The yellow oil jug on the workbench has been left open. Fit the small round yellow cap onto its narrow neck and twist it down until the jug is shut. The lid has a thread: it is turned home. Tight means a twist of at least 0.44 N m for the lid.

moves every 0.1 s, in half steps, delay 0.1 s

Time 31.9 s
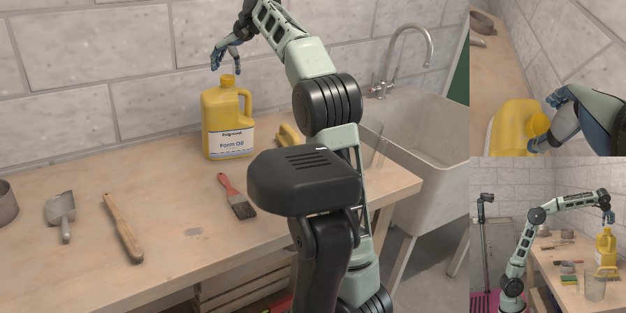C533 R495598525501600500404501527068t513499604i518579605m503579606r490580602l477581589e546580423

R511498499499390503500
R512500501498404501500
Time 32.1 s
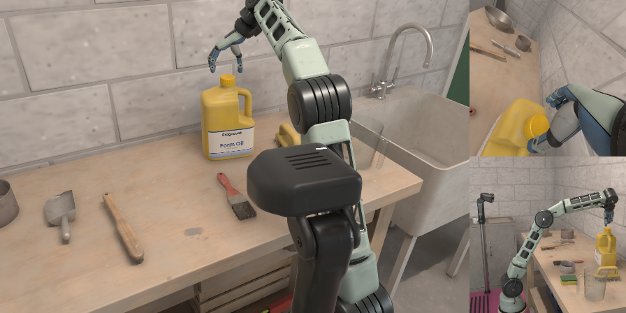C533 R496598525501600501400501496068t513499604i518579605m503579606r490580602l477581589e545583429

R509498500498430501500
R506498499498466501500
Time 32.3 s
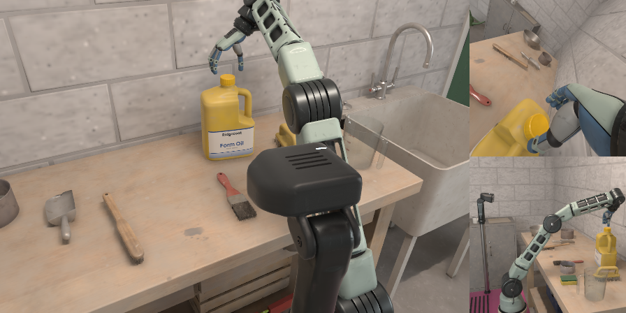C533 R497598525500600501408500460068t513499604i518579605m503579606r490580602l477581589e544593445

R504498498498490501500
hold
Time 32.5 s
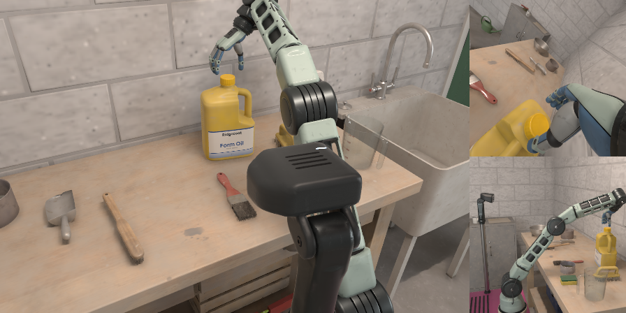C533 R497598525500600500410500456068t513499604i518579605m503579606r490580602l477581589e544594447

hold
Rm500488500
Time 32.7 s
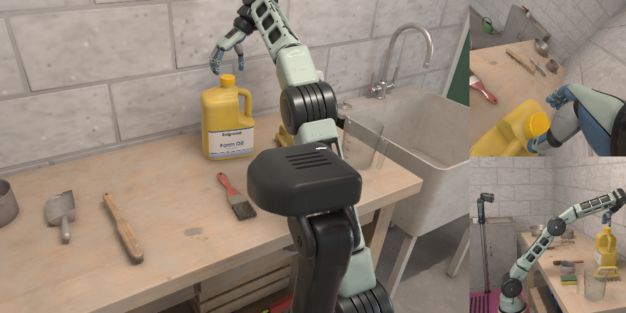C533 R497598525500600500410500456068t513499604i518579605m503579606r490580602l477581589e544594448

Rm500487501
Rm499487500
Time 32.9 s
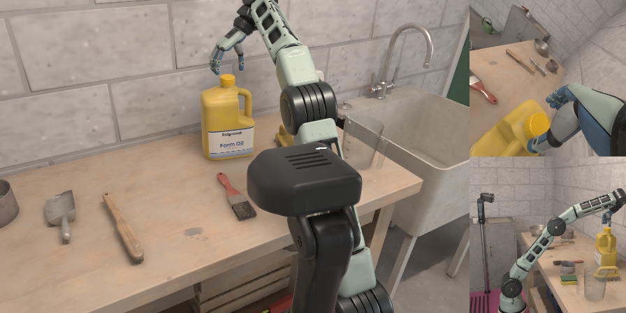C533 R497598525500600500410500456065t513499604i518579605m503573606r490580602l477581589e544594448

Rm500484496
Rm500485495
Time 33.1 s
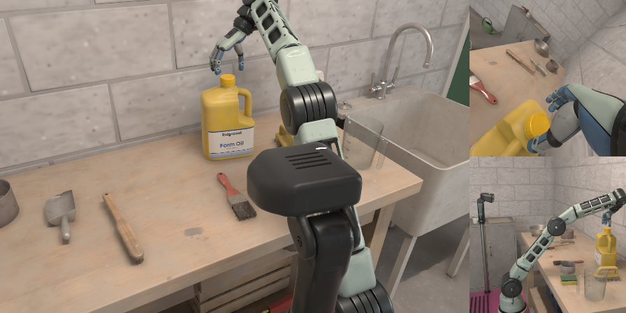C533 R497598525500600500410500456060t513499604i518579605m503563605r490580602l477581589e544594448

Rm501485494
Rm501486493
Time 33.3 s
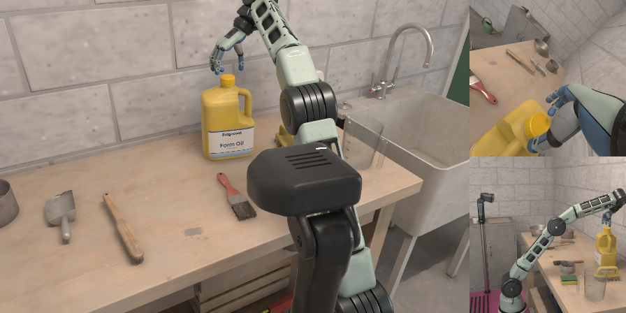C533 R497598525500600500410500456055t513499604i518579605m503552601r490580602l477581589e544594448

Rm501487492
Rm500488491
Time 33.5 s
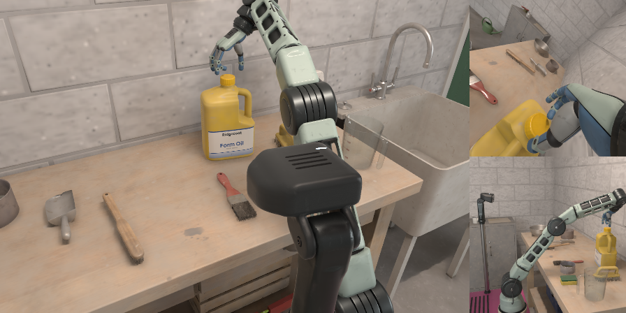C533 R497598525500600500410500456051t513499604i518579605m504546598r490580602l477581589e544594448

Rm500489491
Rm500491493
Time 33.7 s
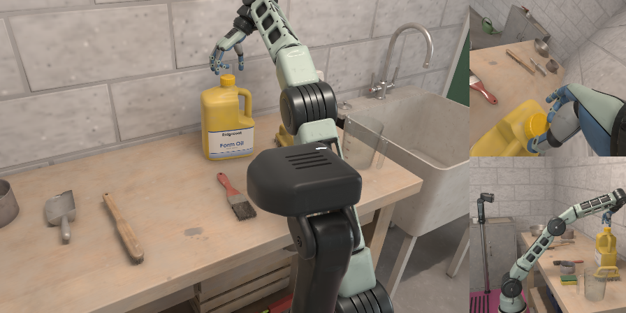C533 R497598525500600500410500456047t513499604i518579605m504537591r490580602l477581589e544594448

hold
R501500497
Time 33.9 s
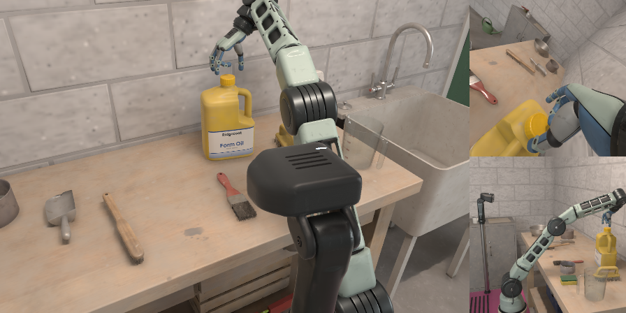C533 R497598525500600500410500456044t513499604i518579605m504532588r490580602l477581589e544594448

R500510500
R500522500
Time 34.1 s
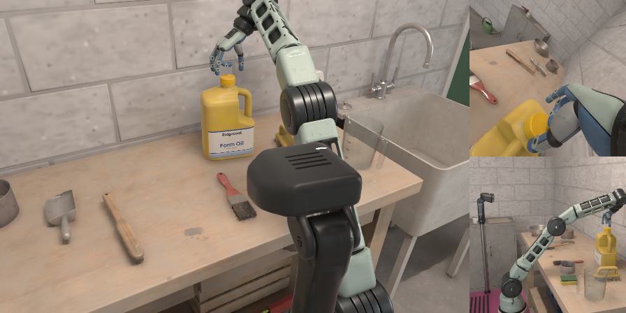C533 R497599525500600500410500456044t513499604i518579605m504531587r490580602l477581589e544594447

R500528500
R502528499
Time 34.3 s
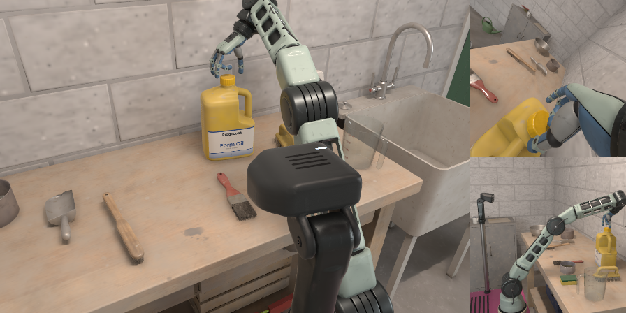C533 R497602525500600500410499456044t513499604i518579605m504531587r490580602l477581589e544593445

R499524498
R498518496
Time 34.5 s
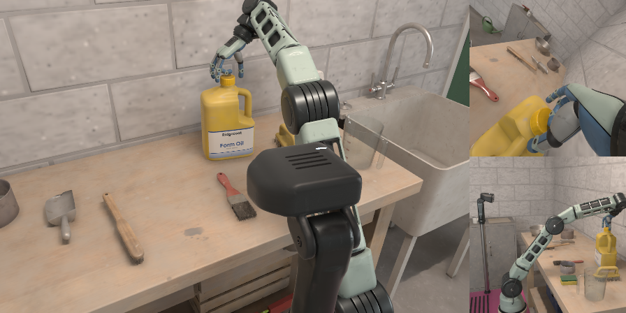C533 R497605526500600499410499456044t513499604i518579605m504531587r490580602l477581589e544592445

R498508496
hold
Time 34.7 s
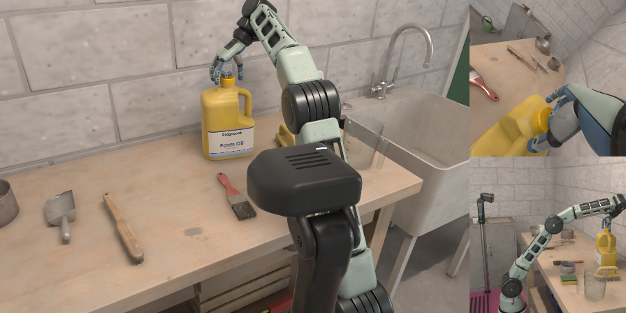C533 R497606525499600500410499456043t513499604i518579605m505530585r490580602l477581589e544591444

Rm500501503
Rm500502504
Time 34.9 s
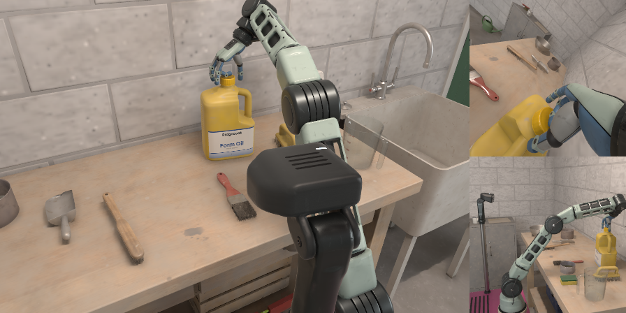C533 R497606525499600500410499456043t513499604i518579605m505530585r490580602l477581589e544591443

Rt500509500i500494500m500502505r500494500
Rt500522500i500483500m500503505r499484500
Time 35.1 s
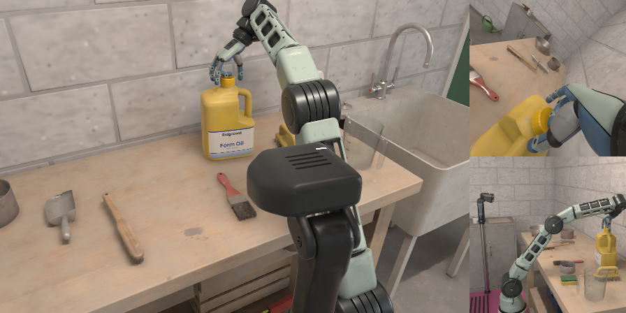C533 R497606525499600500410499456043t513499604i518579605m505530586r490580602l477581589e544591443

Rt499527501i502490502m500503505r497488502
Rt501530497i501484499m499504505r498484498
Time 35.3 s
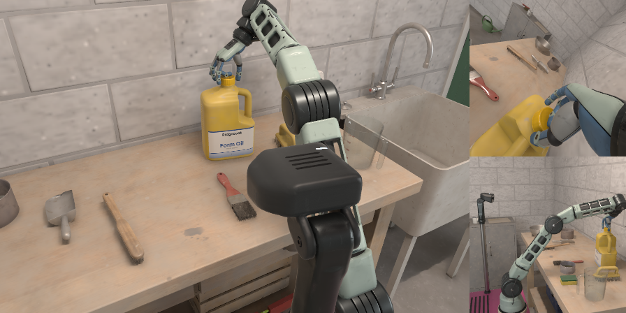C533 R497606525499600500410499456024t513513605i518567606m505530588r489568603l477581589e544591443

Rt501534491i500484497m499504503r500484497
Rt499536490i499484497m499502500r501485496
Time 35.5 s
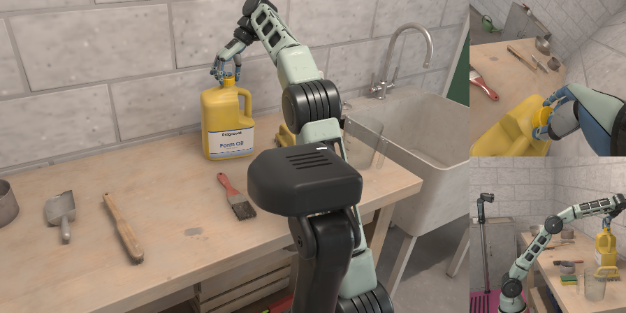C533 R498606526499600500410500456019t514516606i519564606m504532589r487563602l476581590e544591444

Rt496536489i499484497m500500498r502485496
Rt494537487m500499497
